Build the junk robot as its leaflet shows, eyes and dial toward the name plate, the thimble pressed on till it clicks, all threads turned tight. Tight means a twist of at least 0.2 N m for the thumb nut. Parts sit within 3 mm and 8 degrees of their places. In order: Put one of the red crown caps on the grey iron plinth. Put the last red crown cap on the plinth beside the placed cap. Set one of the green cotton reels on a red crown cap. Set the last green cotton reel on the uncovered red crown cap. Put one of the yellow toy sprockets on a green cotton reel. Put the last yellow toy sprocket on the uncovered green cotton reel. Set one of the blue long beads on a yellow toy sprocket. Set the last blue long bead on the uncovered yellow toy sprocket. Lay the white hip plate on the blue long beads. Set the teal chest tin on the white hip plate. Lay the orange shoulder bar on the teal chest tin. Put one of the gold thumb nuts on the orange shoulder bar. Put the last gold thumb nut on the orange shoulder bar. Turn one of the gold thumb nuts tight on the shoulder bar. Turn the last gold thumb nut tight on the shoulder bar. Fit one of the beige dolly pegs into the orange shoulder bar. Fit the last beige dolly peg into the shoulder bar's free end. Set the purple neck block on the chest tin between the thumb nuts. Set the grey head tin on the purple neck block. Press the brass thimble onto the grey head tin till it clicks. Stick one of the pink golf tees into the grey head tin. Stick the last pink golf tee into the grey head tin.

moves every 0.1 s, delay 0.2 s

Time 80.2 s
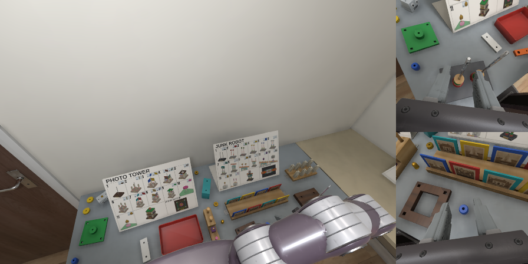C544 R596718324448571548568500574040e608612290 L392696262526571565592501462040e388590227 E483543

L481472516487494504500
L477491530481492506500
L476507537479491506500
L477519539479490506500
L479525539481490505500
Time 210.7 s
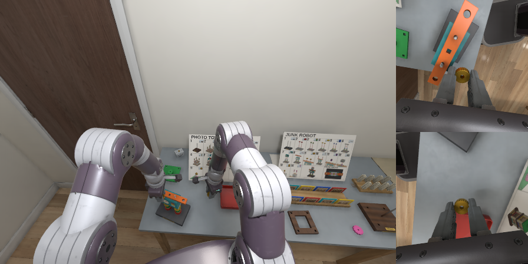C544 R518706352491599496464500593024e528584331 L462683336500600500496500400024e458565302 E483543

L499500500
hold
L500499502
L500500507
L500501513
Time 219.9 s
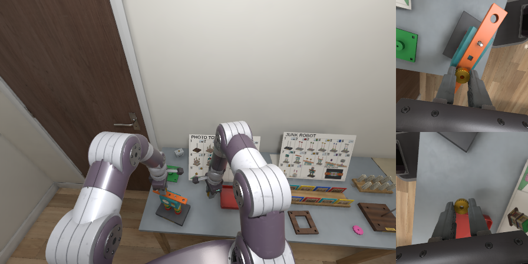C544 R518706352491599496464500593024e528584331 L462687347500600500496500400024e458573307 E483543

L499503498
hold
hold
L499496498
L499488497
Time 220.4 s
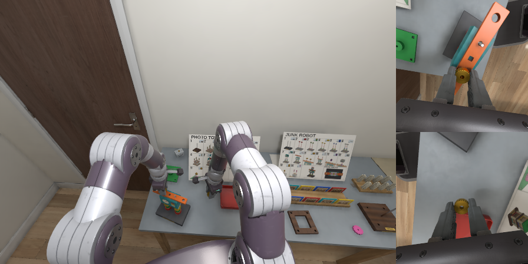C544 R518706352491599496464500593024e528584331 L462688347500600500496500400024e458574308 E483543

L499479489
L498477479500501501500
L498489475
L499503477
L499505486
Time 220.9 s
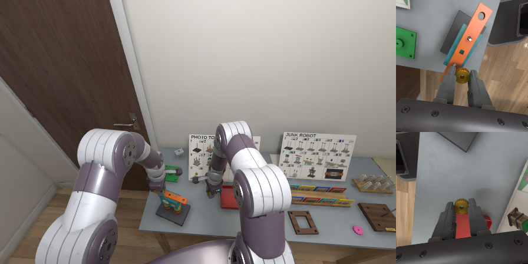C544 R518706352491599496464500593024e528584330 L462681341500600501495501400024e458567303 E483543

hold
hold
hold
L500500504
L501501510
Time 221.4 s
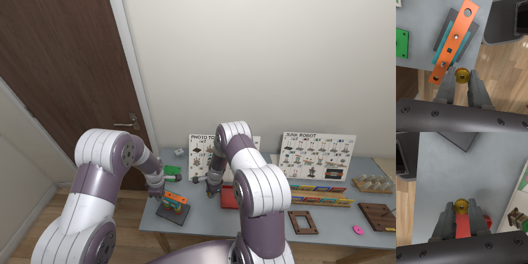C544 R518706352491599496464500593024e528584330 L462683336500600500495500400024e458565302 E483543

L501501516
L501502518
L500505515
L500507511
L500506506
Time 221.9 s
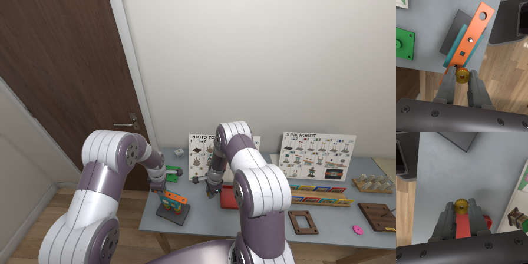C544 R518706352491599496464500593024e528584330 L462684344499600499495499400024e458569304 E483543

L500504501
L500502499
hold
hold
hold
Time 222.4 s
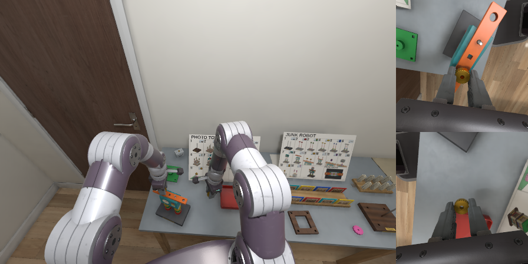C544 R518706352491599496464500593024e528584331 L462687346499600500495500400024e458572307 E483543

L499501499
L498503499
L498505499
L499505499
hold
hold
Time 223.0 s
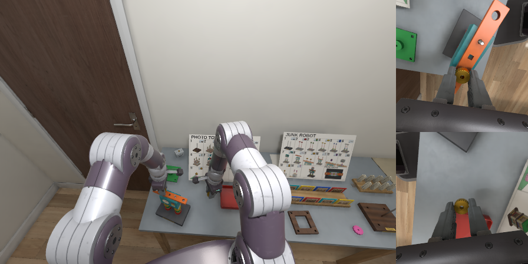C544 R518706352491599496464500593024e528584331 L462689347499600500495500400024e458574308 E483543

hold
L499502500
L500504500
L500503500
hold
hold
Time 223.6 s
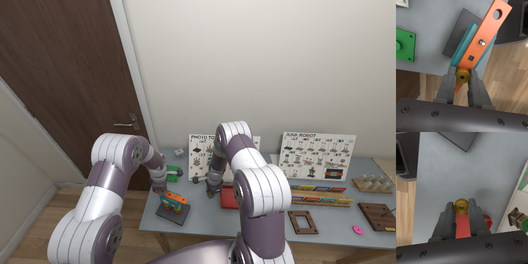C544 R518706352491599496464500593024e528584331 L462690347499600500495500400024e458575309 E483543

hold
L500500501
L500501501
hold
hold
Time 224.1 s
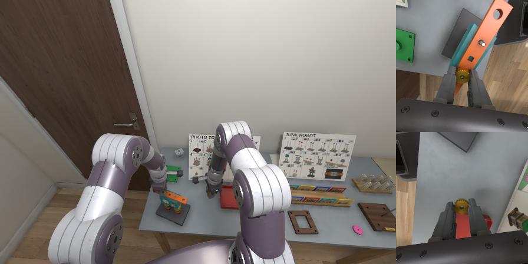C544 R518706352491599496464500593024e528584331 L462691347500600500495500400024e458576309 E483543

L500500500500523499507
L501499499500546499500
L501499498501554499500
L500499498501555499500
L500499498500555500500
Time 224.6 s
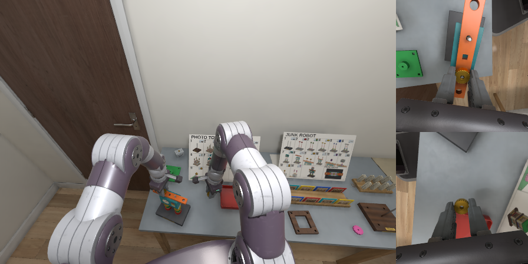C544 R518706352491599496464500593024e528584331 L462691347500600500453500411025e458576309 E483543

L500499497500555500500
L500499497500556500500
L500499497499556500500
L499499497499555500500
L499499497499555500500
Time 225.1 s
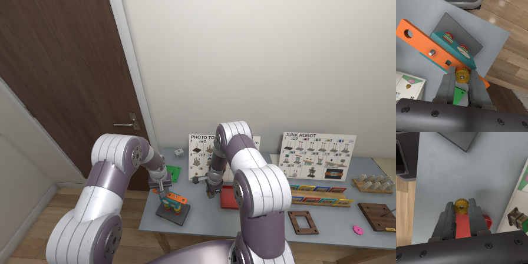C544 R518706352491599496464500593024e528584330 L462691346500600501400500496025e458575308 E483543

L499499497500555500500
L498499497500555500500
L498499497499555500500
L498499497499555500500
L498499497500556500500
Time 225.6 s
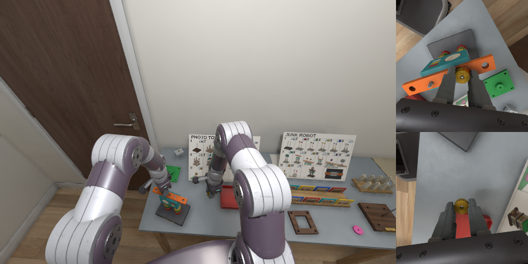C544 R518706352491599496464500593024e528584330 L462691346500600501445500584025e458575308 E483543

L498499498500556500500
L498499498500555500500
L498499498500555500500
L498499498500555500500
L498499499500555500500
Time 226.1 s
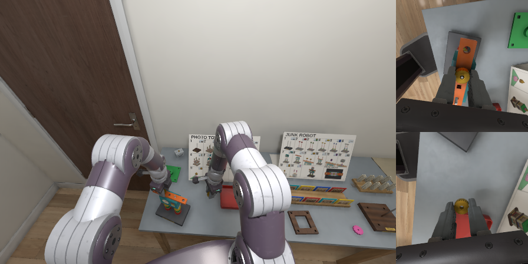C544 R518706352491599496464500593024e528584330 L462691346500600500544500590025e458576308 E483543

L498499499500555500500
L498499499500552500500
L498499499500533500500
hold
hold
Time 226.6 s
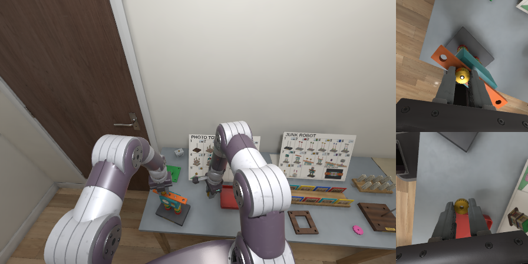C544 R518706352491599496464500593024e528584331 L462691346500600500599500514025e458576308 E483543

hold
L498499499500477500510
L499498499500453500508
L499498499500444500500
L499499499500444501500
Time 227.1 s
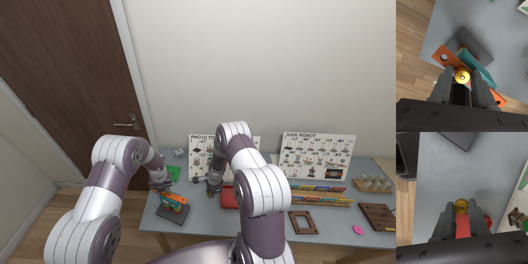C544 R518706352491599496464500593024e528584331 L462691346500600500595500532034e458576308 E483543

L500499499500445501500
L500499499500445501500
L500499499501444500500
L500499499501444500500
L499499498500444500500
